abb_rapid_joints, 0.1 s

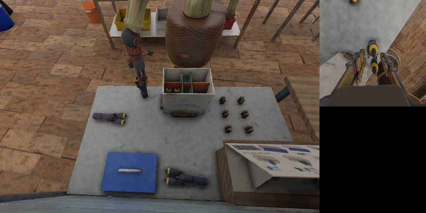R joints 25 4 71 76 0 30 16, 469 -206 149, -1 0 -100, -67 -75 0, 42. Torso joints 355. Base. Camera 951 101 821, -44 -18 -88, -32 95 -4
MoveAbsJ [25.3,4.0,70.9,75.6,0.3,29.8,16.2], vmax, fine, tool0;
g_MoveTo 41.5;
Set_torso [355.2];
Set_base [0.0,0.0,0.0];

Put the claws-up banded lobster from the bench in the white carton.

MoveAbsJ [25.3,4.4,71.2,75.5,0.3,29.1,16.2], vmax, fine, tool0;
